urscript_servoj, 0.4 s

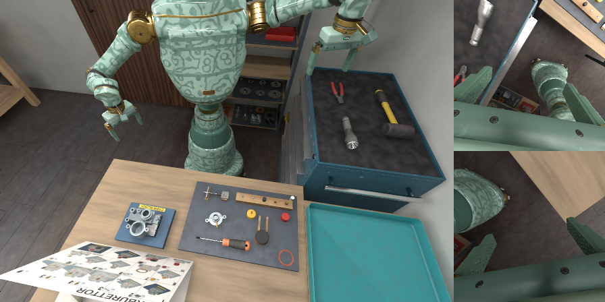R joints 2 53 4 130 120 -147 48, 316 -371 176, 1 1 -100, 67 -74 0, 110. L joints 139 54 -115 87 161 -130 77, 457 361 476, 0 0 -100, 0 -100 0, 110. Torso joints 393. Base. Camera 1014 -60 867, -59 10 -80, 17 99 0
servoj([0.0343, 0.9235, 0.0689, 2.2606, 2.0930, -2.5662, 0.8464]) # right
rq_move(0) # right
servoj([2.4211, 0.9450, -2.0013, 1.5250, 2.8080, -2.2631, 1.3511]) # left
rq_move(0) # left
set_torso([0.393])
set_base([0.000, 0.000, 0.0000])

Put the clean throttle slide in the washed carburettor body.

servoj([0.0376, 0.9229, 0.0654, 2.2580, 2.0915, -2.5661, 0.8456]) # right
servoj([2.4179, 0.9431, -2.0007, 1.5210, 2.8067, -2.2623, 1.3485]) # left
set_base([0.006, 0.000, 0.0126])
